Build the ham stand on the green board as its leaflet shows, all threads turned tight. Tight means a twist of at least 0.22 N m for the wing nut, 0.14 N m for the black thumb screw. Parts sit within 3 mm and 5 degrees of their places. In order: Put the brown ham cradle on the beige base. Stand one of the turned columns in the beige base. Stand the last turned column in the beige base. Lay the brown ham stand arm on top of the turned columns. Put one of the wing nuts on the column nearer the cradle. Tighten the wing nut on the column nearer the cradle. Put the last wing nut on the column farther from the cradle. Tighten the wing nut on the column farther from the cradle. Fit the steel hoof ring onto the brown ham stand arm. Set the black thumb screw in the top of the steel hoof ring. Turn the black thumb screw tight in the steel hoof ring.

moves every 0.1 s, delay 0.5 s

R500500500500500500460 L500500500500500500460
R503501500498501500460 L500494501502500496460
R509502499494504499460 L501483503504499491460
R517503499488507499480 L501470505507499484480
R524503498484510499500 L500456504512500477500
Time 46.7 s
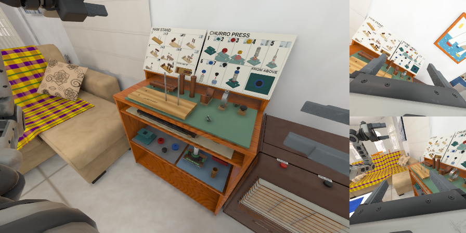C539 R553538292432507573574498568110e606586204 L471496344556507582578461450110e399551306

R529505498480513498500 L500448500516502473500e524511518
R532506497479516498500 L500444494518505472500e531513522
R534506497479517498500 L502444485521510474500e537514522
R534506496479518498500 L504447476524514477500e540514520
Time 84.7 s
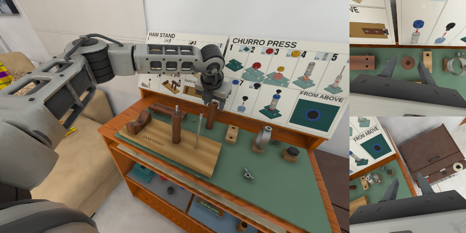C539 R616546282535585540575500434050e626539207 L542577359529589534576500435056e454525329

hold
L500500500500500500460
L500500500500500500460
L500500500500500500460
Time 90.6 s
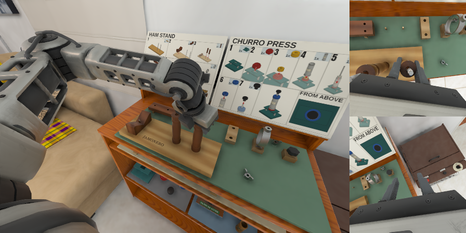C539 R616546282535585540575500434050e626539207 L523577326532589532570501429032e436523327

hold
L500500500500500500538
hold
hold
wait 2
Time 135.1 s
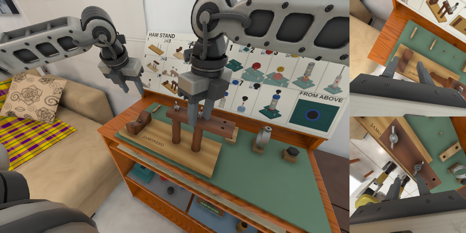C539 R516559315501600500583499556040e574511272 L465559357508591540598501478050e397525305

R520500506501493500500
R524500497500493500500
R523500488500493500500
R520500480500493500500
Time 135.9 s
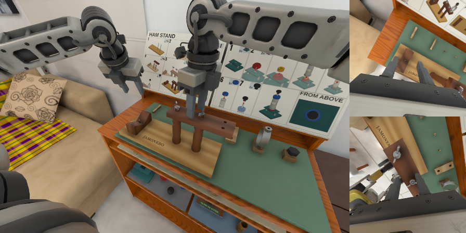C539 R518559324500600500568500573040e569514275 L465559357508591540598501478050e397525305

R477500500499492500500
R477500509499492500500
R483501516500493500500
R491501520500493500500
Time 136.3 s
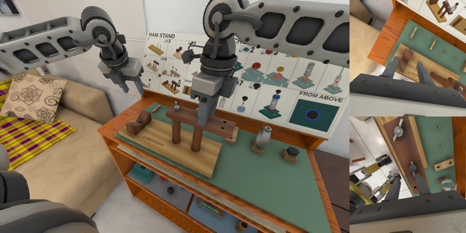C539 R522559315500600501559499580040e578513271 L465559357508591540598501478050e397526305

R503500519500493500500
R513500516501493501500
R521500509501493501500
R527501501500493500500
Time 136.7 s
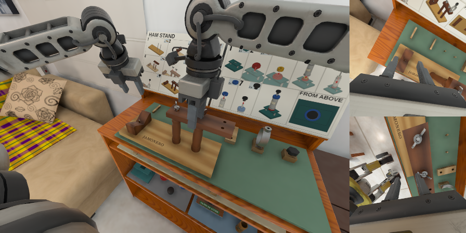C539 R514559315501600500551500586040e572513274 L465559357508591540598501478050e397525305

R526501491500493499500
R522500484500493499500
R511500480500493500500
R501500480500493500500
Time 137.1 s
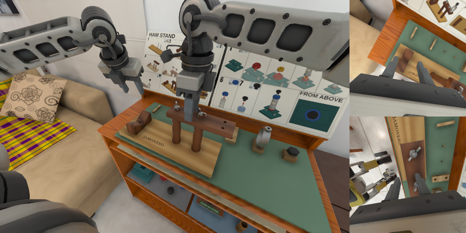C539 R514559323500600500542500591039e568515275 L465559357508591540598501478050e397526305

R490500483500493500500
R482500488499492500500
R477500496499492500500
R476500506500493500500
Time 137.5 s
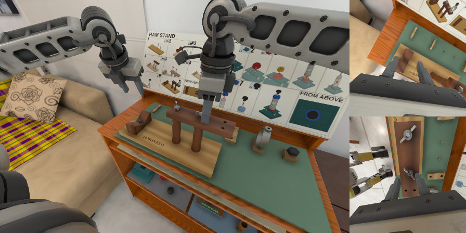C539 R524559320500600501531499595040e577515272 L465559357508591540598501478050e397526305

R481500513500493500500
R490500518500493500500
R502500519500493501500
R512501518501493501500
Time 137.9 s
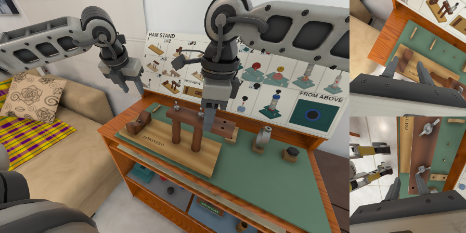C539 R520560313500600500519500598040e577515272 L465559357508591540598501478050e397525305

R521501513501493500500
R527500506500493500500
R527500497500493500500
R523501489500493500500
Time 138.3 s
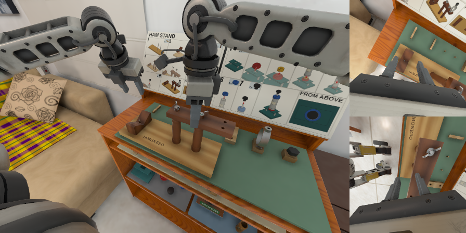C539 R514559318501600500510500599039e571515275 L465559357508591540598501478050e397526305

R513501483500493499500
R503500480500493499500
R492499482500493500500
R483499486500493500500
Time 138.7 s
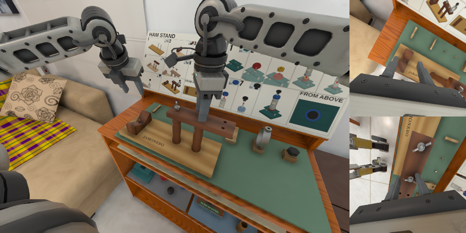C539 R521560323500600500499500600040e574516274 L465559357508591540598501478050e397525305

R477500493499492500500
R475501501499492500500
R480501509500493501500
R490500516500493500500
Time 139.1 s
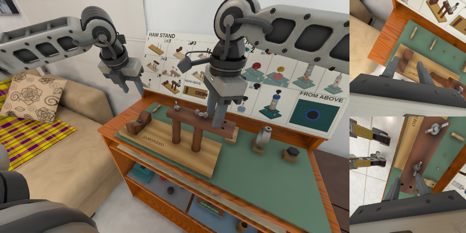C539 R527560317500600501488499599040e582517271 L465559357508591540598501478050e397526305

R501500520500493500500
R510500520500493500500
R517501514501493500500
R519501508501494500500
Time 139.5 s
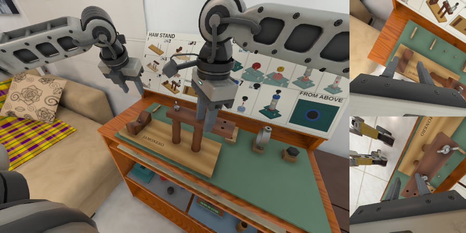C539 R519560313500600500477500597040e577516273 L465559357508591540598501478050e397525305

R510504505
R497508506500499500500
R492507504
R496503501
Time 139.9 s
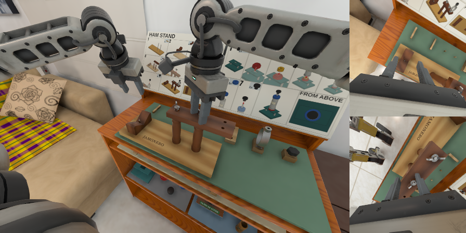C539 R519560321500600500466500594040e573517275 L465559357508591540598501478050e397526305

R499501500
hold
hold
hold
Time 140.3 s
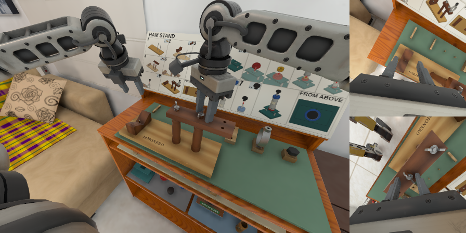C539 R521562324500600500462499592040e573519275 L465559357508591540598501478050e397525305

R500500500500500500460
hold
hold
hold
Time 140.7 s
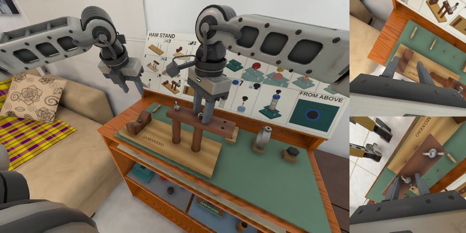C539 R521563324500600500462500592040e573519275 L465559357508591540598501478050e397525305

R500500500500504500500
R500500500500515500500
R500500500500525500500
R500500500500528500500
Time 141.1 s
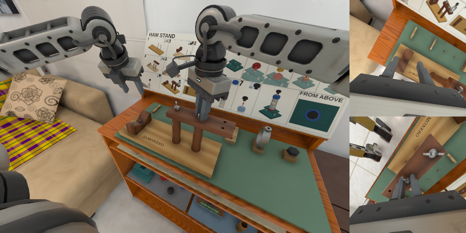C539 R521563324500600500461500592015e572519275 L465559357508591540598501478050e397525305

R500500500500529500500
R500500500500530500500
R500500500500530500500
R500500500500530500500
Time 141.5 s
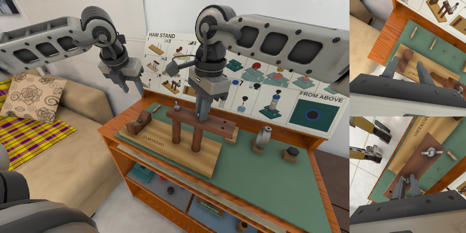C539 R521563324500600500471500596015e573519275 L465559357508591540598501478050e397525305

R500500500500531500500
R500500500500531501500
R500500500500531501500
R500500500500531500500e499492498
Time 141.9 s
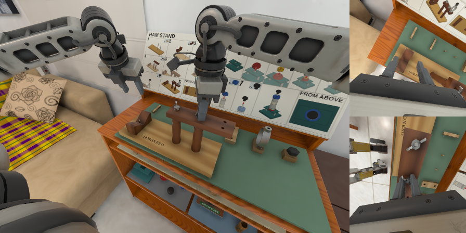C539 R521563324500600500520500598015e572518275 L465559357508591540598501478050e397525305

R500500500500495500500e500500500
hold
hold
hold
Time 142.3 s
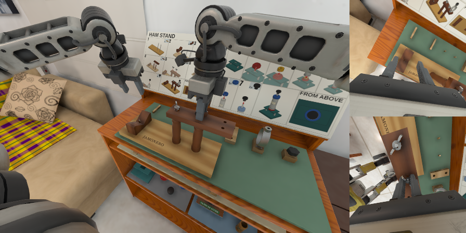C539 R521563324500600501556500583015e572517275 L465559357508591540598501478050e397525305

hold
R500500500500509500500
R500500500500519500500
R500500500500523500500
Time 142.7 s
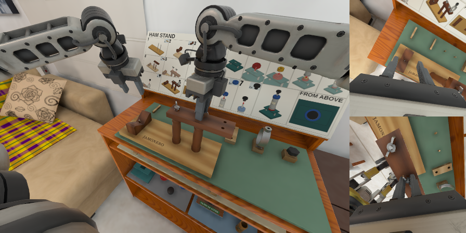C539 R521563324500600500563500578015e572516274 L465559357508591540598501478050e397525305

R500500500500522500500
R500500500500515500500
hold
hold
R500500500500502500531
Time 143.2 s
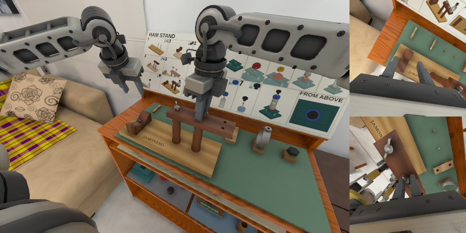C539 R521563324500600500574500567015e572516274 L465559357508591540598501478050e397525305

hold
hold
hold
R500498500
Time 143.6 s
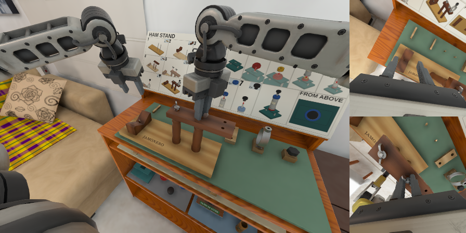C539 R521563324500600500583500555015e572516274 L465559357508591540598501478050e397526305

R500491500
R500482500
R501473500501503499500
R506470501503507499500
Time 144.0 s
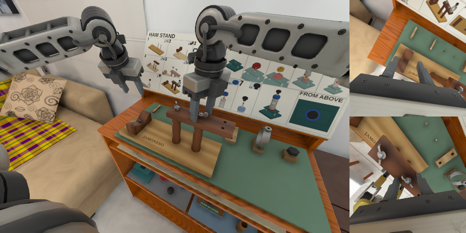C539 R521563324500600500584500554046e572516274 L465559357508591540598501478050e397526305

R523479502505513498500
R543491503507519497500
R552499503508521498500
R553501503509521498500
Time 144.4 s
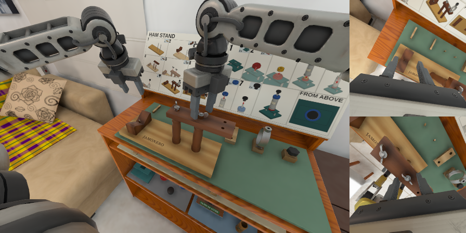C539 R521559324500600500584500554046e572514274 L465559357508591540598501478050e397526305

R552505503509522499500
R551510503510522499500
R549518503510522500500
R546525502510523501500
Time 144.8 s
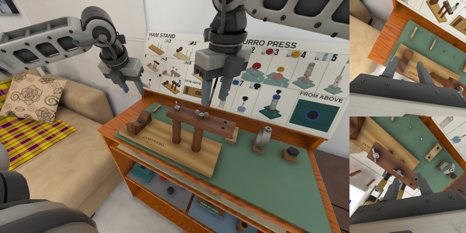C539 R530550325504600507593494537046e578508270 L465559357508591540598501478050e397526305

R541531503511522501500
R536535503511521501500
R531535502510519502500
R527533501509516502500
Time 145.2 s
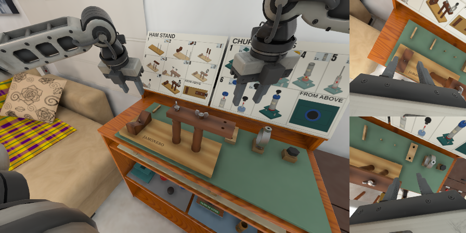C539 R553552326510598519599489503046e594509261 L465559357508591540598501478050e397526305

R520526501507512502500
R513517501505508502500
R506508501503504501500
hold
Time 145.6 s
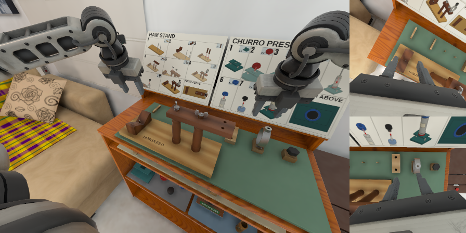C539 R571565327517594530595493469046e605515253 L465559357508591540598501478050e397526305

hold
hold
R502504502500499499500
R503510505
